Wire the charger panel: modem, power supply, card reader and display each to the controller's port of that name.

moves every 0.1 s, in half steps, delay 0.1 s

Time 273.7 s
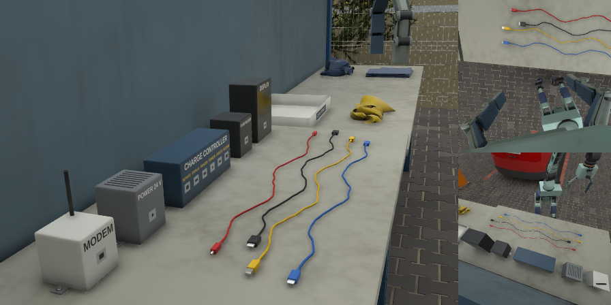C518 R569533473499600500503500600138e654475489

hold
B502502498
B506506493
B512511487
B518517480
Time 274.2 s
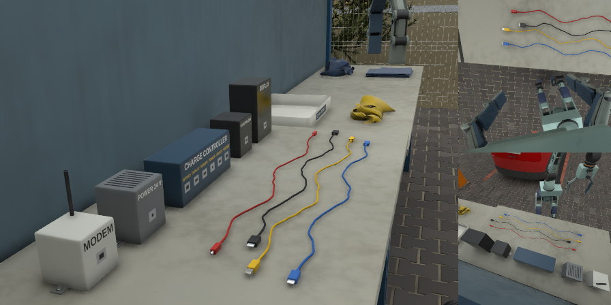C518 R567533474499600500504500600138e653475489

B523522474
B527527468
B531530464
B534532462
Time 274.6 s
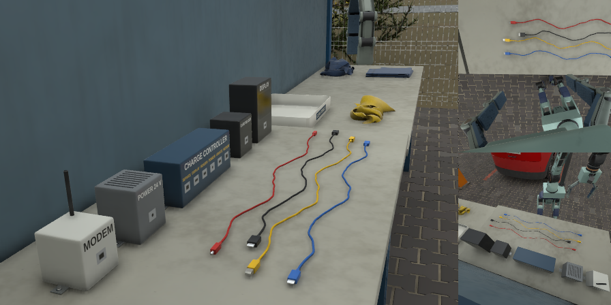C518 R555533475499600500513500599138e643475483

B535533461
B536533460
B536533459
B534532461
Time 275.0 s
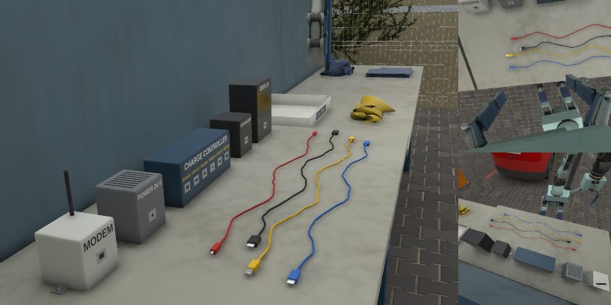C518 R539533477499600500523500597138e626475475

B531530464
B528526468
B523522473
B518518479
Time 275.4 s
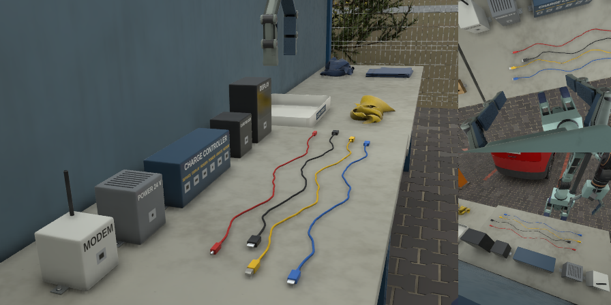C518 R521533483500600500535500594138e609475471

B513513485
B507506492
hold
hold
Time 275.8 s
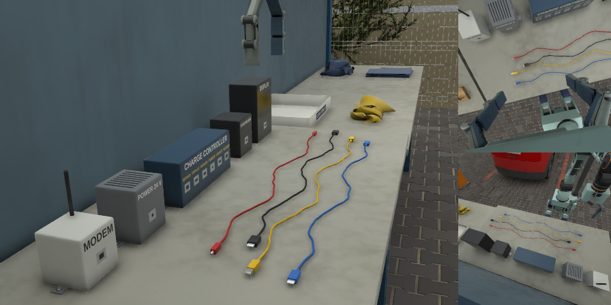C518 R516533485500600500539500592138e601475469

hold
hold
hold
R509508518500502500460
R516516540502504501460
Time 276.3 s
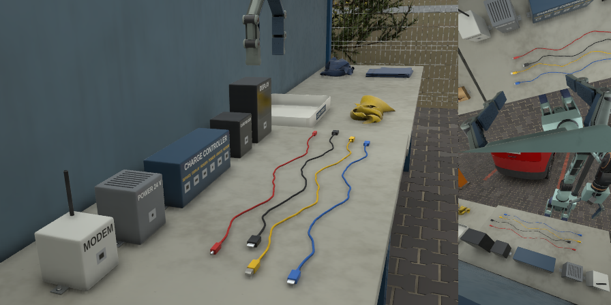C518 R516533485499600500539500592138e602475469

R525524566502506501460
R532532582503508500460
R538538592504512501460
R539538593506516502460
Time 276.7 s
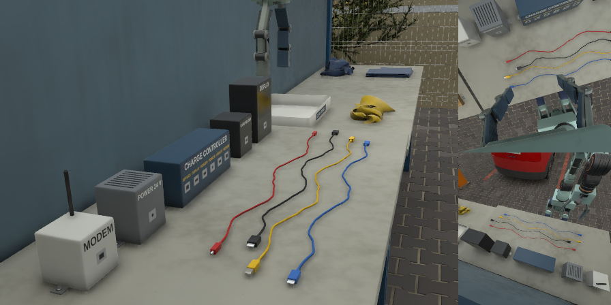C518 R521538498499600501543499590101e605474471

R541538595507518504460
R539538596509522502460
R539538593510524503470
R542540593510528503500
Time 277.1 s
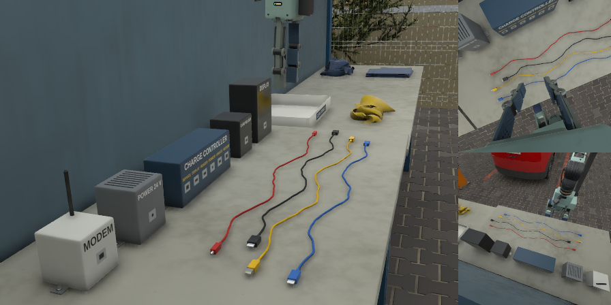C518 R530547519497600506555496583042e609473474

R545538593513532503500
R545538593513534503500
R545538593513534506500
R548540593515534504500
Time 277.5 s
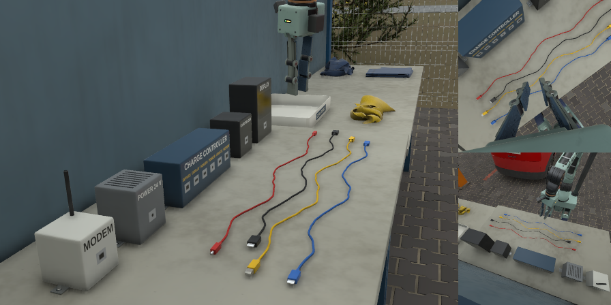C518 R539555540497599515573492568027e610473477

R550540589515536504500
R549538588513536503500
R549538588512534505500
R551540588513534506500
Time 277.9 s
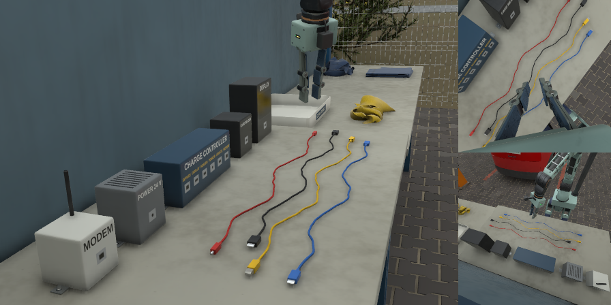C518 R550564560499597525589489544027e608474481

R554540588515536504500
R553538586515536504500
R554538588515534504500
R553538586513534503500
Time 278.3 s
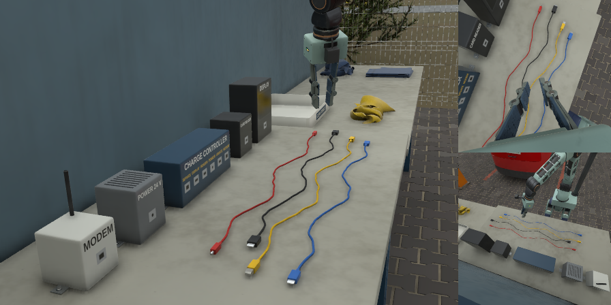C518 R560572577503595532597490521027e603477487

R554540588512536505500
R553540586513534506500
R554540588515532504500
R554540585513530503500
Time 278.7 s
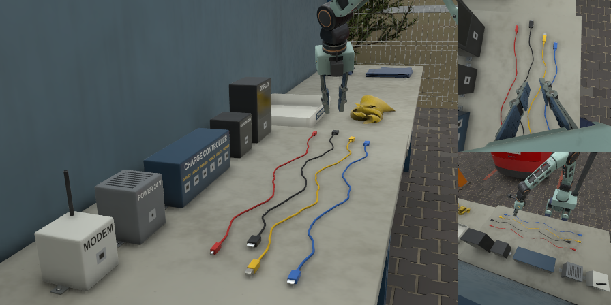C518 R572581597510592539600492494027e596483496

R553540586510526503500
R554538588509522502500
R554540588507518504500
R553542586507516504500
